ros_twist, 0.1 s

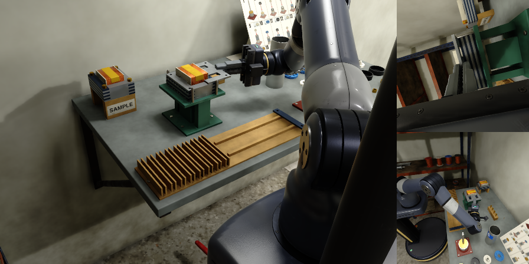R 579 -172 130, 32 95 -1, 0 -1 -100, 5. Base. Camera -153 405 566, 67 -47 -58, -56 -83 1

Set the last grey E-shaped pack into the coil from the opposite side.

twist: {linear: {x: -0.001, y: 0.028, z: 0.004}, angular: {x: 0.00, y: 0.00, z: 0.00}}
gripper: {position: 0.000}
cmd_vel: {linear: {x: 0.000, y: 0.000}, angular: {z: 0.00}}
